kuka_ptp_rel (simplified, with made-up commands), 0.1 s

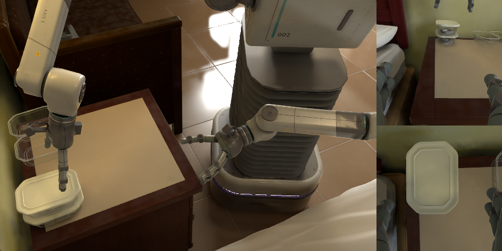R joints 12 121 -32 94 -77 39 -27, 507 -674 722, 17 -30 -94, -89 -46 -2, 126, tips 0 -75 145, 12 74 146, -12 74 146. L joints 65 5 -96 99 157 32 -19, 410 -321 635, 39 -89 -23, -92 -40 0, 126, tips 0 75 146, 12 -74 146, -12 -74 146. Torso joints 93. Camera 1012 -319 1424, -68 -2 -73, -4 100 1

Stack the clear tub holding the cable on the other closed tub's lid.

R: PTP_REL {A1 0.81, A2 0.43, A3 -0.56, A4 0.24, A5 0.49, A6 -0.01, A7 -0.39}
L: PTP_REL {A1 0.43, A2 0.05, A3 0.01, A4 0.43, A5 0.41, A6 0.34, A7 -0.25}
SET_torso({t1 -2.1})
